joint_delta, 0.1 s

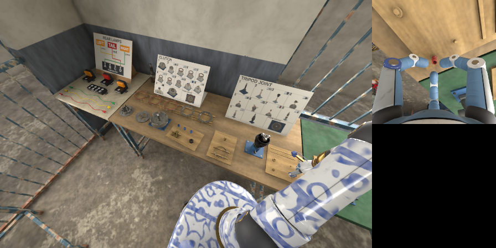R joints 28 45 -10 103 13 32 14, 439 -273 837, 1 -1 -100, 50 -86 1, 25, tips 0 -21 133, 18 10 132, -18 10 132. Torso joints 568. Base. Camera 6 182 1583, 54 25 -81, 42 -91 0

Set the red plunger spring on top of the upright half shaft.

R502521505493504485499501t500500500i500500500m500500500 B500500500
